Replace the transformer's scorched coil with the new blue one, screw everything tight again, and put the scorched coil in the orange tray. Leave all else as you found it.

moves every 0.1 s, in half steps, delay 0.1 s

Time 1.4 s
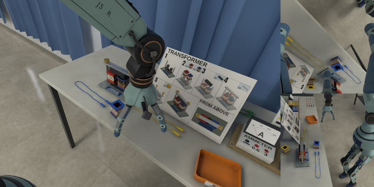C540 R504606338500600499407500536142t500418647i571541647m429541647e441490309

hold
B505500500
B519500500
B534500500
B542500500
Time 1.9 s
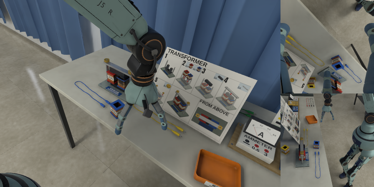C540 R506606342500600500407500536142t500418647i571541647m429541647e442490312

B538500500
B525500500
hold
hold
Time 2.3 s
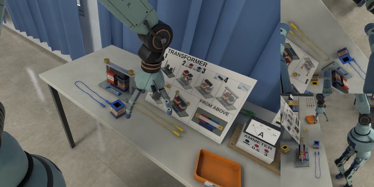C540 R511607357500600499407500536142t500418647i571541647m429541647e448490327

hold
hold
hold
hold
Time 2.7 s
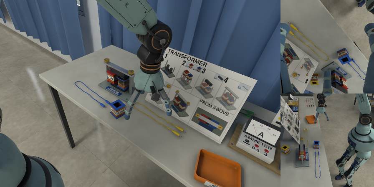C540 R511606356500600499407500536142t500418647i571541647m429541647e448490326

hold
R498486510500518500500t500503500i497498500m503498500
R495472524502540499500t500512500i490494500m510494500
R491472539502568499500i490494500m510494500
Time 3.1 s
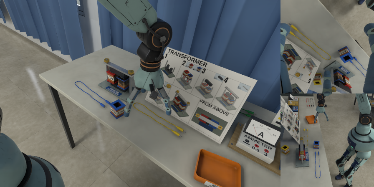C540 R511604357500600500411500545142t500420647i569539647m431539647e447490326

R488478549501592502500t500510499i491495499m509495499
R487484556501604502500t500506500i491495500m509495500
R488488558501608502500t500505500i490495500m510495500
R488492558501606502500t500505500i490494500m510494500
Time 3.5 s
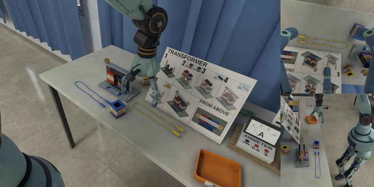C540 R508600368500600500460500591114t500433647i556532647m444532647e445490328

R488494558501608502500t500507500i490494500m510494500
R487496560500610500500t500508500i490494500m510494500
R486496558500608500500t500508500i490494500m510494500
R487498556503606501500t500508500i490494500m510494500
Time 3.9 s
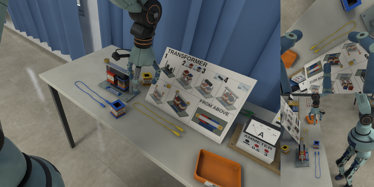C540 R505598382500600499548501588086t500443647i542524647m458524647e446492334

R488498558503608501500t500509500i490494500m510494500
R488500558501608502500t500509500i489494500m511494500
R486500558501608502500t500511500i491495500m509495500
R486502558502608499500t500512500i495497500m505497500
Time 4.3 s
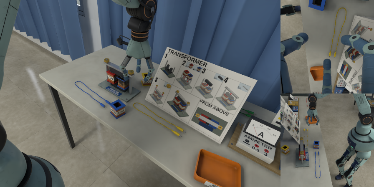C540 R502598395500600499597500526060t500455647i530517647m470517647e447495340

R488502558502608499500t500512500i497498500m503498500
R488502558501608502500t500504499i494497498m506496498
R488502558501608502500t500517494i476487489m524487489
R488506558500608500500t500505499i494497498m506497498
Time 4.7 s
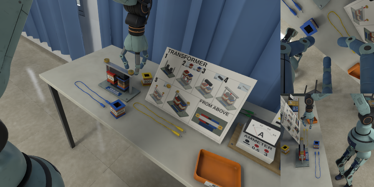C540 R500599406500600500590500456045t500465646i525514646m475514646e448498345

R488506558500608500500t500519494i483490491m517490491
R486506558502610499500t500496503i513507505m487508505
R485508557502608499500t500494503i513507505
R487510556501602502500
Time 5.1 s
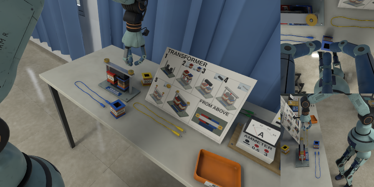C540 R497600419500600500529500404025t500476644i516509643m484509643e449504352

R489512555501594502500
R489516550500568500500
R490520542502538499500
R493514525502516499500
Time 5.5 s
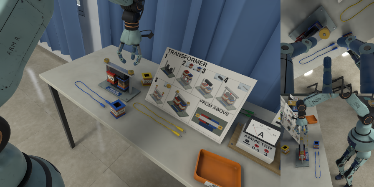C540 R494603430500600499471499404045t500469647i526515646m474516646e450510360

hold
hold
hold
R503518497
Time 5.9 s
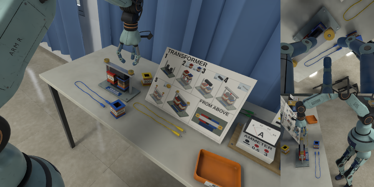C540 R494604432500600500467500406045t500469647i526515646m474516646e451512362

R507538495
R507554495
R505558496
R503548497
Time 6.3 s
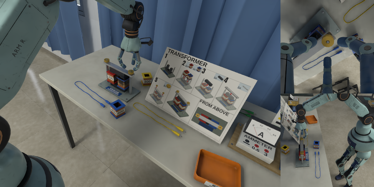C540 R495613431500600500467500406045t500469647i527515646m474516646e452514363

R502530499
R499516498
hold
hold
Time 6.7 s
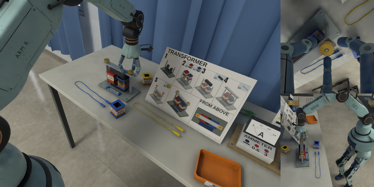C540 R495619431500600500467500406045t500469647i527515646m474516646e453517365

hold
R500500500500498500500t500506500i495497500m504497500
R500500500500494500500t500512500i490494500m509494500
R500500500500492500500t500512500i490494500m509494500
R500500500500490500500t500503499i497498499m503498499
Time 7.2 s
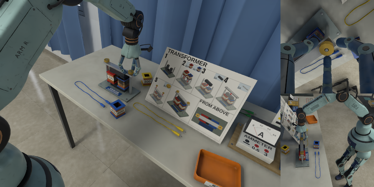C540 R495619431500600500469500405036t500475647i523513647m477513646e453517365

R500500500500486500500t500507496i491495495m509495496
R500500500500476500500t500514492i483490490m517490490
R500500500500448500500t500519491i479488487m522488487
R500498500500420500500i480488488
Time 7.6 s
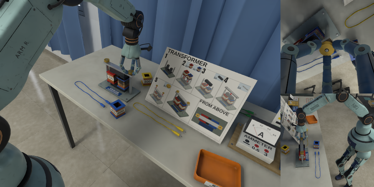C540 R495619431500600500485500401024t500480645i516510645m482510645e453517365

R500498500500400500500t500517492m520489488
R500498500500392500500
R499498498502386499500
R499498498502386499500
